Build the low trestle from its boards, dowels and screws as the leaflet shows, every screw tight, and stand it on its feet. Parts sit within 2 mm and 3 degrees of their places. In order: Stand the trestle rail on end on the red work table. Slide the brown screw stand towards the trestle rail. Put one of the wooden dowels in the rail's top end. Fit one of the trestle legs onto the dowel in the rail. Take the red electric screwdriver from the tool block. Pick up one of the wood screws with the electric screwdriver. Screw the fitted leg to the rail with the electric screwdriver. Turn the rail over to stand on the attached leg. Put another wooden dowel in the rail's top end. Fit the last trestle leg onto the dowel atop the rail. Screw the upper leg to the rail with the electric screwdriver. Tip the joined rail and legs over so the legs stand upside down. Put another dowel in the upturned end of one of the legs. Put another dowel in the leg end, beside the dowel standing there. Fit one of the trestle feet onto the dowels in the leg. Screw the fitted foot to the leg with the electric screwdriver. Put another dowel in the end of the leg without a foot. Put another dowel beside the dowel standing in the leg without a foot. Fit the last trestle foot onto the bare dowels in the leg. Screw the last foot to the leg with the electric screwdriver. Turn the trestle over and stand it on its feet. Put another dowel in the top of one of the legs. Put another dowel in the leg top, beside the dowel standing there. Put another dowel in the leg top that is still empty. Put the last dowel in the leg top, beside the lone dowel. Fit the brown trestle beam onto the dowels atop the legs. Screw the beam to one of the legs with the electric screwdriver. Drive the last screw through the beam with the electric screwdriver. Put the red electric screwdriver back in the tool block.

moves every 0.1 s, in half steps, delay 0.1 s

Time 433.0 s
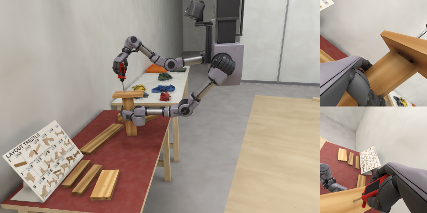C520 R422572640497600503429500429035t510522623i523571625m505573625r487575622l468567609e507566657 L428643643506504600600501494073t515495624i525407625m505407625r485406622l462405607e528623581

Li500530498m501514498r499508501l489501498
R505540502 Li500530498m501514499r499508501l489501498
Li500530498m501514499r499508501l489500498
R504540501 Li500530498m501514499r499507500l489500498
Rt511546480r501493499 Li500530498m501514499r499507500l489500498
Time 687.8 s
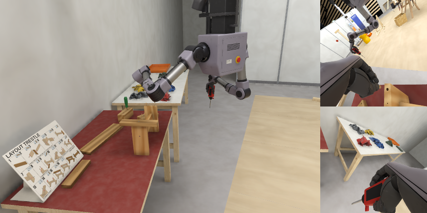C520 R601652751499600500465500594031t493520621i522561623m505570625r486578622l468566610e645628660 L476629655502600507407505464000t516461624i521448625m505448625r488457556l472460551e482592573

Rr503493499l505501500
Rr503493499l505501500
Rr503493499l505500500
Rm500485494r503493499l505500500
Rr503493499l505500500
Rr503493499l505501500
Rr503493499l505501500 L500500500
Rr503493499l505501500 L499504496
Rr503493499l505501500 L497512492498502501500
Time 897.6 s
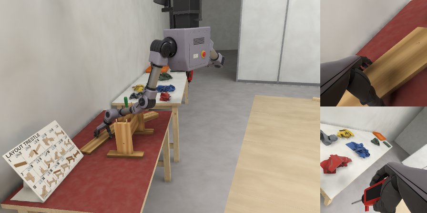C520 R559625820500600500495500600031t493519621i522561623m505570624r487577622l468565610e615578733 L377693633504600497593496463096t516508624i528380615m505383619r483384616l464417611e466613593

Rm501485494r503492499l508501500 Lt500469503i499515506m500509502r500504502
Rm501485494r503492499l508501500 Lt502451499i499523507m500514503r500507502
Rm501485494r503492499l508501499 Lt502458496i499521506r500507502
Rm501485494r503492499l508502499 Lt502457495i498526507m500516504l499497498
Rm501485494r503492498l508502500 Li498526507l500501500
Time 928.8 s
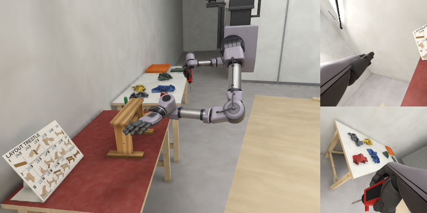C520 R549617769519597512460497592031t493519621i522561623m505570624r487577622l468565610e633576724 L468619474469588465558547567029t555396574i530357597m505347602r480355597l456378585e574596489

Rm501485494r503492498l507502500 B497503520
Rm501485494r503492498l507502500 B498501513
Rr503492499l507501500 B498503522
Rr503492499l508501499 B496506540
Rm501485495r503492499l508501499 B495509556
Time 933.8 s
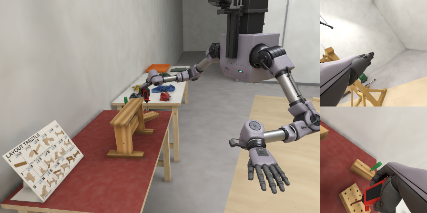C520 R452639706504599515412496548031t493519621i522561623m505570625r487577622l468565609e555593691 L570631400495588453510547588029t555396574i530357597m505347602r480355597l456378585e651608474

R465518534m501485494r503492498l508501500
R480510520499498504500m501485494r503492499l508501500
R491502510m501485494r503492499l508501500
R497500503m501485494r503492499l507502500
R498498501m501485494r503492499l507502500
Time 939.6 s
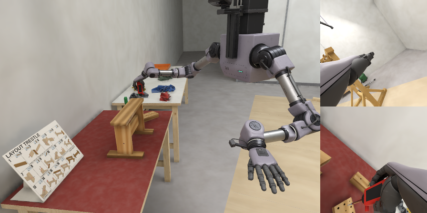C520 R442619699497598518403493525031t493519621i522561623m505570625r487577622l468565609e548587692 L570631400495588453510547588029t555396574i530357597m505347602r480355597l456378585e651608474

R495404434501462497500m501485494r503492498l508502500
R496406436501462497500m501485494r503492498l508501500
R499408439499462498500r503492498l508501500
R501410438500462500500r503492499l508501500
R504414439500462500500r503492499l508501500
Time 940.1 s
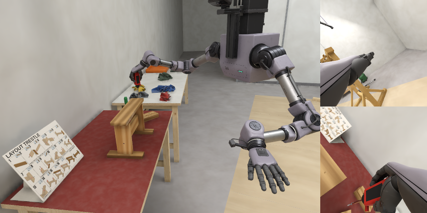C520 R441596683493598518400494492031t493519621i522561623m505570624r487577622l468565610e544579694 L570631400495588453510547588029t555396574i530357597m505347602r480355597l456378585e651608474

R504422439500462500500r503492499l508502500
R506428440500462500500r503492498l508502499
R506440440500462500500r503492498l508502499
R506452439497460499500r503492498l508501500
R504474435496462499500r503492499l508501500
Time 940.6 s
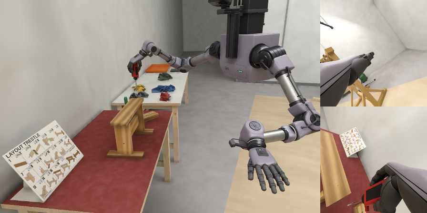C520 R442577667487598515409494459031t492519621i522561623m505570624r487577622l468565609e536576690 L570631400495588453510547588029t555396574i530357597m505347602r480355597l456378585e651608474

R502490435496464499500r503492499l508501500
R502506440496468499500r503492499l508502500
R501512449495472498500m501485494r503492498l507502500
R500514464497482499500r503492498l507502500
R498508477497488499500r503492499l508501500
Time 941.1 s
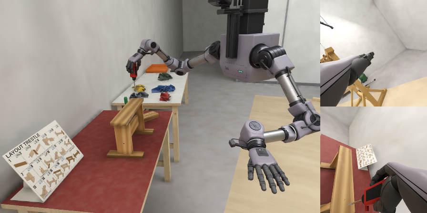C520 R443576651484599507426493433031t492519621i522561623m505570624r487577622l468565610e529579681 L570631400495588453510547588029t555396574i530357597m505347602r480355597l456378585e651608474

R498504490r503492499l508501500
Rr503492499l508501500
R500498500r503492498l508502500
Rr503492498l507502500
Rr503492498l508501499
Rr503492499l508501499
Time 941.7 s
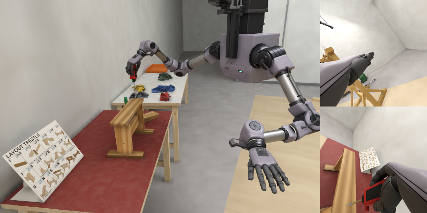C520 R443577648485599505429492430031t493519621i522561623m505570624r487577622l468564609e528580679 L570631400495588453510547588029t555396574i530357597m505347602r480355597l456378585e651608474

Rr503492499l508501500
Rr503492499l507502500
R500500500r503492498l507502500
R498510501r503492498l507502500
R499518503r503492498l507501500
R499514503r503492499l508501500
R498504501501500502500r503492499l508501500
Rr503492499l507501500
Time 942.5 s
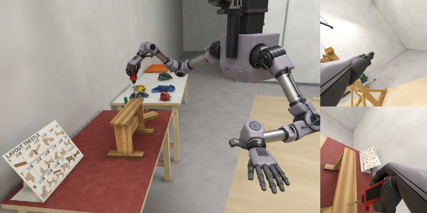C520 R443580648485599505429492430031t493519621i522561623m505570624r487577622l468565610e530581680 L570631400495588453510547588029t555396574i530357597m505347602r480355597l456378585e651608474

Rr503492499l507502500
Rr503492498l507502500
Rr503492498l507501500
Rm501485495r503492498l508501499
Rm501486495r503492499l508501499
Rm501485494r503492499l507502500
R499498498m501485494r503492499l507502500
R499498496m501485494r503492498l507502500
R499502496m501485494r503492498l508501500
R499504498500500500500m501485494r503492498l507501500
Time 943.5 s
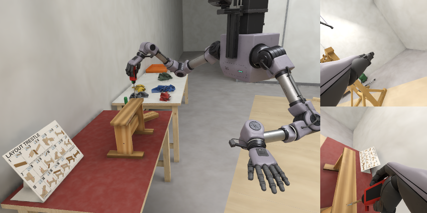C520 R442580648484599505429492430031t493519621i522561623m505570625r487577622l468565609e529582680 L570631400495588453510547588029t555396574i530357597m505347602r480355597l456378585e651608474

R500506500r503492499l508501500
R500504500r503492499l507501500
R498504501r503492499l507501500
R498504501r503492499l507502500
R500506500r503492498l507502500
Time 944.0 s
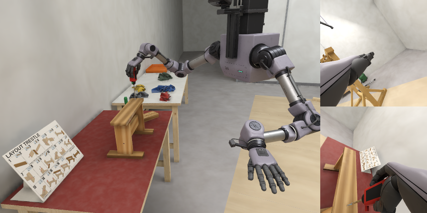C520 R442582648484599505429492430031t493519621i522561623m505570624r487577622l468565610e530582680 L570631400495588453510547588029t555396574i530357597m505347602r480355597l456378585e651608474

R500504500r503492498l507501500
R500502500r503492498l508501500
R500500500m501485495r503492499l508501499
R500500500r503492499l507501499
Rm501485494r503492499l507502500
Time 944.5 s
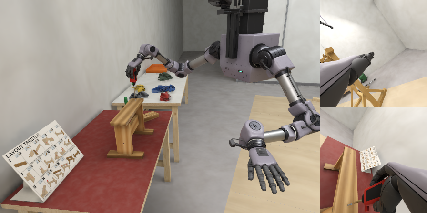C520 R442583647484599505429492430031t493519621i522561623m505570625r487577622l468565610e530583680 L570631400495588453510547588029t555396574i530357597m505347602r480355597l456378585e651608474

Rm501485494r503492498l507502500
Rm501485494r503492498l507502500
Rm501485494r503492498l507501500
Rm501485494r503492499l507501500
Rm501485494r503492499l507501500
R501500502m501485494r503492499l507501500
R501502502m501485494r503492499l507501500
R501504502m501485494r503492498l507501500
R500504500m501485494r503492498l507501500
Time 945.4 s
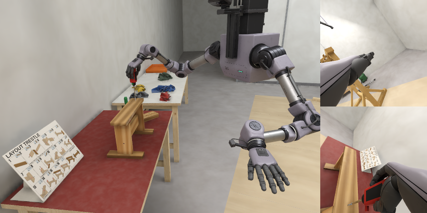C520 R442584648484599505429492430031t493519621i522561623m505570624r487577622l468565610e531583680 L570631400495588453510547588029t555396574i530357597m505347602r480355597l456378585e651608474

Rr503492498l507502500
Rr503492499l507502500
Rr503492499l507501500
Rr503492499l508501499
Rm501485495r503492498l508501499
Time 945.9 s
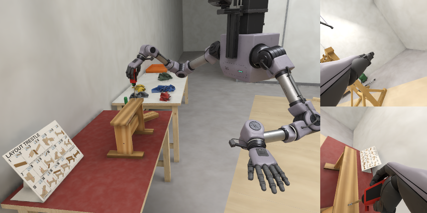C520 R442585648484599505429492430031t493519621i522561623m505570624r487577622l468565610e531583681 L570631400495588453510547588029t555396574i530357597m505347602r480355597l456378585e651608474

Rr503492498l507502500
R498500501m501485494r503492498l507502500
R498504501m501485494r503492499l507502500
R498508501m501485494r503492499l507501500
R498512501m501485494r503492499l507501500
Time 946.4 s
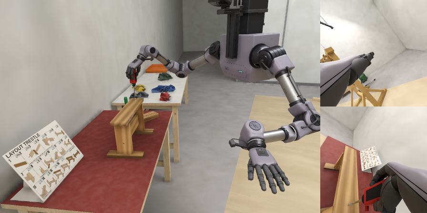C520 R442585648484599505429492430031t492519621i522561623m505570625r487577622l468565609e531583681 L570631400495588453510547588029t555396574i530357597m505347602r480355597l456378585e651608474

R496512501m501485494r503492499l507501500
R496512501m501485494r503492498l507501500
R498512501m501485494r503492498l507501500
R498512501r503492498l507501500
R496512501t519548484m501485495r503492499l507501500
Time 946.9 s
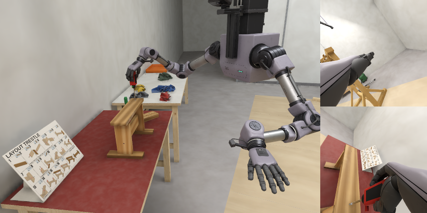C520 R442589648484599505429492430031t493519621i522561623m505570624r487577622l468565610e532585680 L570631400495588453510547588029t555396574i530357597m505347602r480355597l456378585e651608474

R496512501m501485495r503492499l507501500
R496514501r503492499l507501500
R496514501m501485494r503492498l508501500
R498518501m501486494r503492498l508501499
R498524501m501486495r503492499l508501499
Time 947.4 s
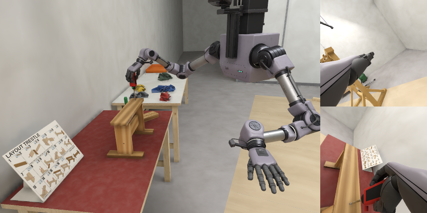C520 R441591648484599505429492430031t493519621i522560622m505569624r487576622l468565610e533586680 L569631400495588453510547588029t555396574i530357597m505347602r480355597l456378585e651608474

R498526501i498480491m501486495r503493499l508501500
R500528500t526550481i499486495m500487496
R500530500
R501532502
hold
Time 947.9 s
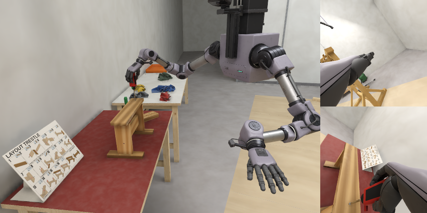C520 R440592648484599505429492430032t495519621i522561623m505570624r487576622l468566610e533586680 L569631401495588454510547588029t555396574i530357597m505347602r480355597l456378585e651608474

R502532499
R502532499
R502534499
hold
hold
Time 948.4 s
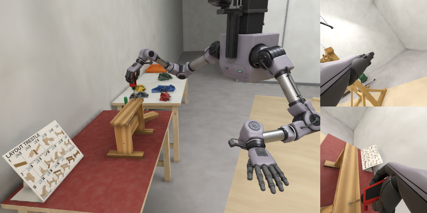C520 R440592648484599505430492429032t496519621i522562623m505570624r487576622l468566610e533586679 L569631401495588454510547588029t555396574i530357597m505347602r480355597l456378585e651608474

R502532499
R502532499
R500534500
hold
hold
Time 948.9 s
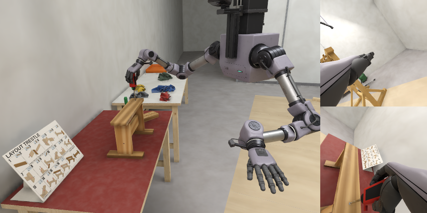C520 R440593649484599505430493429032t495519621i522562623m505570624r487576622l468566610e533586679 L569631401495588454510547588029t555396574i530357597m505347602r480355597l456378585e651608474

R502532499
R502532499
R502534499
hold
hold
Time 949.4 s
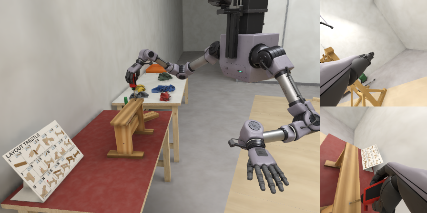C520 R440593648484599505430493429032t495519621i522562623m505570624r487576622l468566610e533587679 L569631401495588454510547588029t555396574i530357597m505347602r480355597l456378585e651608474

hold
R500532500
R500534500
hold
hold
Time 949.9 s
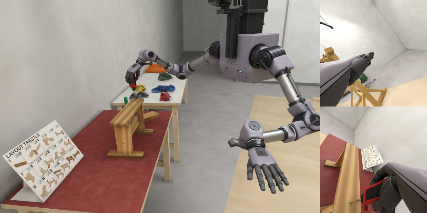C520 R440594649485599505430493429032t495519621i522561623m505570624r487576622l468566610e533587679 L569631401495588454510547588029t555396574i530357597m505347602r480355597l456378585e651608474

hold
R502532499
R502534499
hold
hold
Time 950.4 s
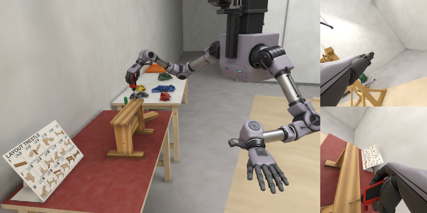C520 R440594649485599505430493429032t495519621i522561623m505570624r487576622l468566610e533587679 L569631401495588454510547588029t555396574i530357597m505347602r480355597l456378585e651608474

R500532500
R500532500
hold
hold
hold
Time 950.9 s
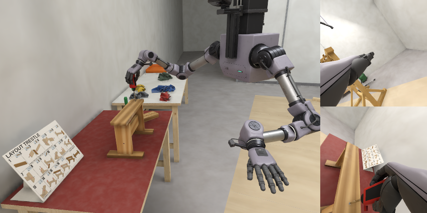C520 R440594649485599505430493429032t495519621i522561623m505570624r487576622l468566610e533587679 L569631401495588454510547588029t555396574i530357597m505347602r480355597l456378585e651608474

hold
hold
hold
R500532500
R500534500
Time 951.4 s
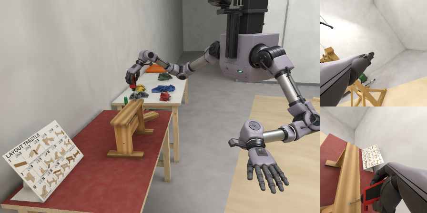C520 R440595649485599505430493429032t495519621i522561623m505570624r487576622l468566610e533587679 L569631401495588454510547588029t555396574i530357597m505347602r480355597l456378585e651608474

hold
R502534499
hold
R500534500
R500536500
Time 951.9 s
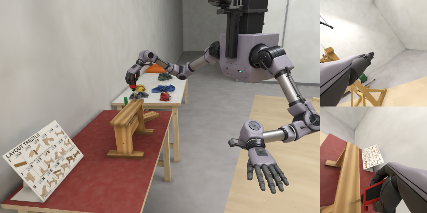C520 R440595648485599505431493428032t494518621i522560622m505569624r487576622l468566610e533587679 L569631401495588454510547588029t555396574i530357597m505347602r480355597l456378585e651608474

hold
hold
hold
hold
R503536501
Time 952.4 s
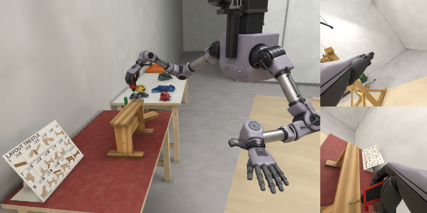C520 R440595648485599505431493428031t493518620i522559622m505569624r487576622l468567610e533587679 L569631401495588454510547588029t555396574i530357597m505347602r480355597l456378585e651608474

hold
hold
R502508499500502500500
R503512501500504500500
R499504503499506503500
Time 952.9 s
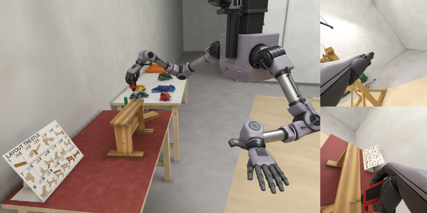C520 R440595648486599505432494427032t495518621i522561623m505570625r487576622l468566610e532587679 L569631400495588453510547588029t555396574i530357597m505347602r480355597l456378585e651608474

R499486503
R498470501t521550481i499482493l500500499
R497456499499504504500t517549481i498478491m500484494r501492498l500501500
R498454501t514547481i498476490
R501462502
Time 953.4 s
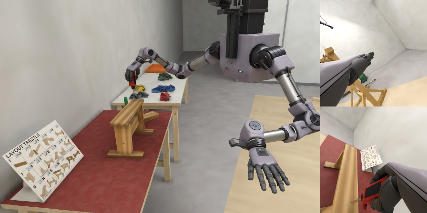C520 R440589648485599505429492430034t501520622i522566624m505571626r487576622l468566610e531585678 L569630400495588453510547588029t555396574i530357597m505347602r480355597l456378585e651608474

R500478500t513547481r501493498l500499500
hold
hold
R500498500t514547482
R499498503
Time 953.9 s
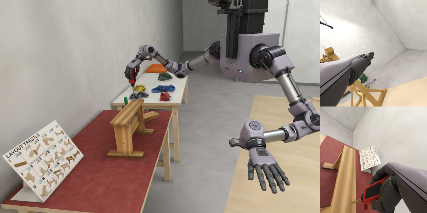C520 R440585649484599505429492430033t498520622i522565624m505571625r487577622l468565610e529583678 L570630400495588453510547588029t555396574i530357597m505347602r480355597l456378585e651608474

R500498517502508499500
R501498533502516499500
R504500554504526501500t514547482i498479491
R504504569506532500500
R504514575506538498500
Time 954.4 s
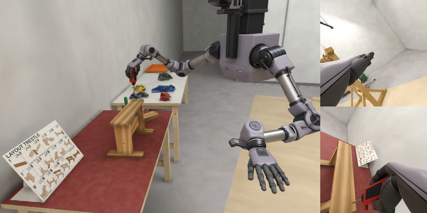C520 R441585657486599509420494440032t495520621i522563624m505571625r487577622l468565610e532582683 L570630400495588453510547588029t555396574i530357597m505347602r480355597l456378585e651608474

R504522575504540499500
R504534569504538499500
R503544567504538499500
R504554564502540499500
R507560566502540499500
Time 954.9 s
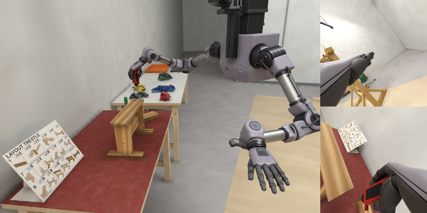C520 R442594675492598515405497470032t495520621i522563623m505571625r487577622l468565610e541578693 L570630400495588454510547588029t555396574i530357597m505347602r480355597l456378585e651608474

R508562565503540501500t515546483r501492499
R510562562501538502500
R510566564501538502500
R512568564500538500500
R517570564501540502500
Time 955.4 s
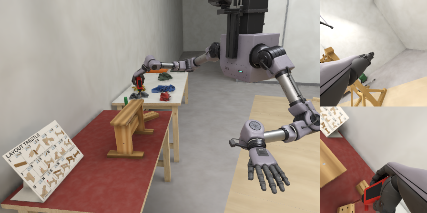C520 R444610692497598517400496505032t494520621i522563623m505571625r487577622l468565610e549578698 L570631400495588454510547588029t555396574i530357597m505347602r480355597l456378585e651608474

R519568563501540502500
R522570567501540502500
R521568565499538503500
R526570565499538504500
R526568565499538504500
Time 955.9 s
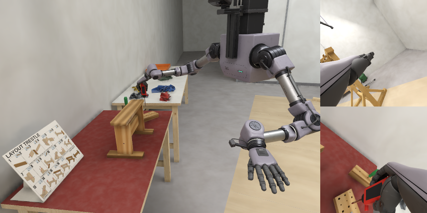C520 R450629709502599516408495539032t494520621i522563623m505571625r487577622l468565610e553584697 L570630400495588453510547588029t555396574i530357597m505347602r480355597l456378585e651608474

R525560557501534502500t514546483r502492499l501500500
R521550548501530502500
R514532533501520502500
R510520522501512502500
R504508511501506502500
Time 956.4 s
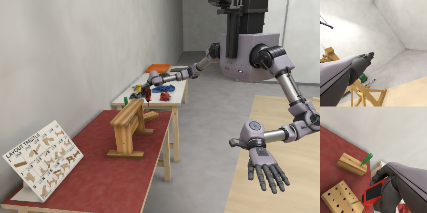C520 R455642721503599514421494561031t493520621i522562623m505570625r487577622l468565610e555590694 L570631400495588453510547588029t555396574i530357597m505347602r480355597l456378585e651608474

hold
hold
hold
hold
R496508495502502499500
R494516489504502499500
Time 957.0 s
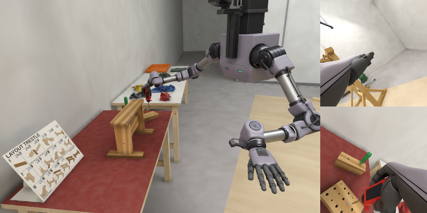C520 R455643722503599515422493563031t493520621i522562623m505570625r487577622l468565610e556591694 L570631400495588453510547588029t555396574i530357597m505347602r480355597l456378585e651608474

R494522489
R497518497
R499514503
R500510500
R500510500
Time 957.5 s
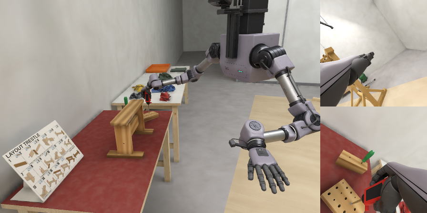C520 R455648721504599516423492563031t493520621i522562623m505570625r487577622l468565610e554595689 L570631400495588453510547588029t555396574i530357597m505347602r480355597l456378585e651608474

R500510500
R500512500
R502510499
R502514499
R504514499500500500500
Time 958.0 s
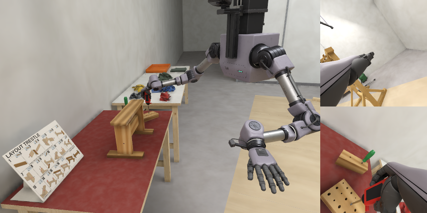C520 R454649721503599517423492563031t492520620i522561623m505570625r487577622l468565610e554597688 L569631400495588453510547588029t555396574i530357597m505347602r480355597l456378585e651608474

R506514498
Rt518547484r502492499l501500500
hold
hold
R506508498
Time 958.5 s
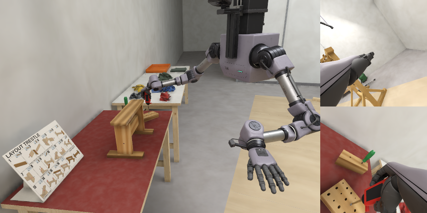C520 R454649721503598517423492563031t492520620i522561623m505570624r487577622l468566610e554597688 L569631401495588454510547588029t555396574i530357597m505347602r480355597l456378585e651608474

R506500498
R504490501
R503478501
R498462501
R498454501
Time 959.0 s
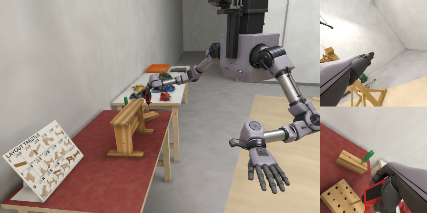C520 R455647721503599517423492563031t492519620i522561623m505570625r487577622l468565610e555595689 L570630400495588453510547588029t555396574i530357597m505347602r480355597l456378585e651608474

R498454501
R500456500
R500466500
R498478501
R500490500
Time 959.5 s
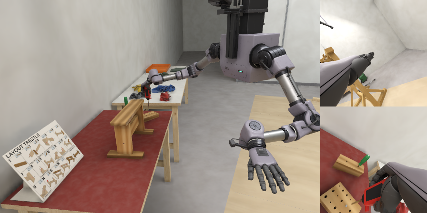C520 R455637721503599517423492563031t492519620i522561623m505570625r487577622l468565610e555589695 L570631400495588453510547588029t555396574i530357597m505347602r480355597l456378585e651608474

R500494500
hold
Rt519547483i498481491r502493499l501500500
R498500501
R498516501
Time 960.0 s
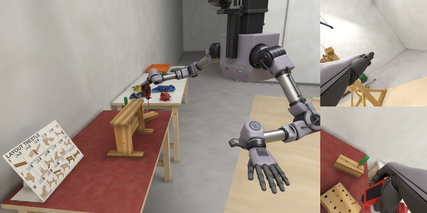C520 R455636721503599516423492563031t493519621i522561623m505570625r487577622l468565610e555588696 L570631400495588453510547588029t555396574i530357597m505347602r480355597l456378585e651608474

R498532501
R500534500
R500524500503498501500
R498510501
hold
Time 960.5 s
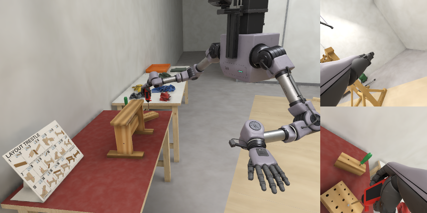C520 R455643721503598517422491562031t493519621i522561623m505570625r487577622l468565610e555592692 L570631400495588453510547588029t555396574i530357597m505347602r480355597l456378585e651608474

hold
R500498500
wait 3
R500506500500502500500
R503514501
R502520499
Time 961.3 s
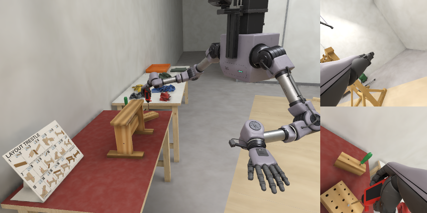C520 R455644721503598517423491563031t493519621i522561623m505570625r487577622l468565610e555593692 L570631400495588453510547588029t555396574i530357597m505347602r480355597l456378585e651608474

R500518500
R498514501
R500512500
R500510500
R500508500
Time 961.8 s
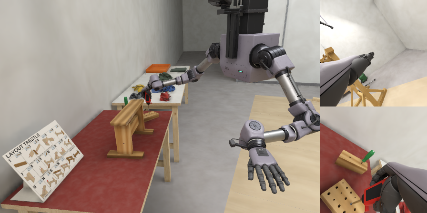C520 R455649721503599517423491563031t493519621i522561623m505570625r487577622l468565610e555596689 L570631400495588453510547588029t555396574i530357597m505347602r480355597l456378585e651608474

R498508501
R500512500
R502514499
R504514499
hold
